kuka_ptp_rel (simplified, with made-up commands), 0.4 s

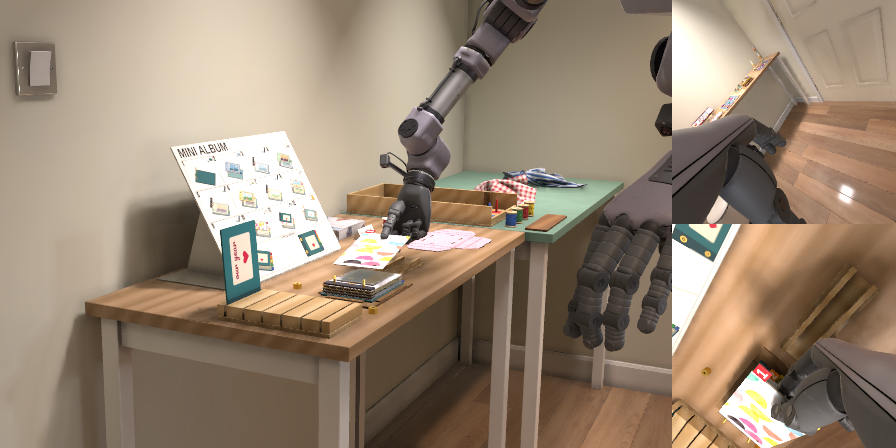R joints -47 62 84 136 -23 75, 226 -534 88, 80 53 -28, -19 -23 -96, 0, tips 15 40 124, 21 53 125, 5 52 125, -12 42 56, -28 39 51. L joints 22 23 85 23 -71 -2, 593 425 239, 0 0 -100, -100 0 0, 96, tips 15 12 123, 26 -105 124, 5 -106 125, -16 -106 122, -40 -102 103. Torso joints 770. Base. Camera 1124 891 439, -47 -86 -19, -88 48 1

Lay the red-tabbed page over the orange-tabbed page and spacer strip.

R: PTP_REL {A1 2.21, A2 -3.37, A3 5.02, A4 -20.59, A5 2.86, A6 17.54}
